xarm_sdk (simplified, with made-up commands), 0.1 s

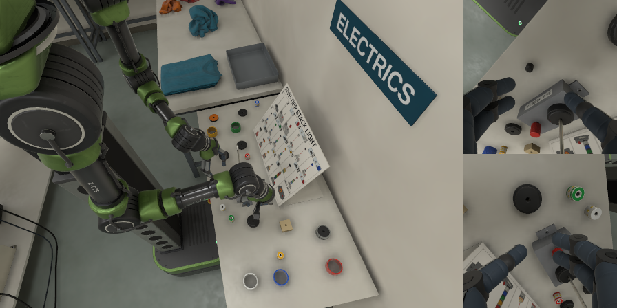R 371 -183 112, -15 18 -97, -93 30 20, 28, tips 0 -23 146, 12 22 147, -12 22 147. L 259 4 91, 11 -26 -96, 76 64 -8, 55, tips 0 36 146, 12 -35 146, -12 -35 146. Base. Camera 301 -519 947, 3 56 -83, 98 -18 -9
right.set_servo_cartesian([371.1, -182.6, 112.4, 168.4, 7.2, -109.2])
right.set_gripper_position(187)
right.move_thumb(0.0, -23.1, 145.9)
right.move_index(11.5, 21.7, 146.6)
right.move_middle(-11.5, 21.6, 146.7)
left.set_servo_cartesian([258.5, 3.7, 91.4, -175.2, 15.5, 131.2])
left.set_gripper_position(368)
left.move_thumb(0.0, 36.3, 145.6)
left.move_index(11.5, -35.4, 146.5)
left.move_middle(-11.5, -35.4, 146.2)
base.move(0.0, 0.0, 0.0)

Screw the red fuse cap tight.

right.set_servo_cartesian([358.0, -147.6, 109.2, 165.9, 4.3, -95.0])
right.set_gripper_position(188)
right.move_thumb(0.0, -23.2, 145.8)
right.move_index(11.5, 22.3, 146.5)
right.move_middle(-11.5, 21.3, 146.5)
left.set_servo_cartesian([268.0, 41.3, 89.9, -175.0, 20.4, 142.1])
left.set_gripper_position(371)
left.move_thumb(0.0, 36.4, 145.6)
left.move_index(11.5, -34.7, 146.4)
left.move_middle(-11.5, -34.8, 146.1)
base.move(0.0, -0.1, 0.0)
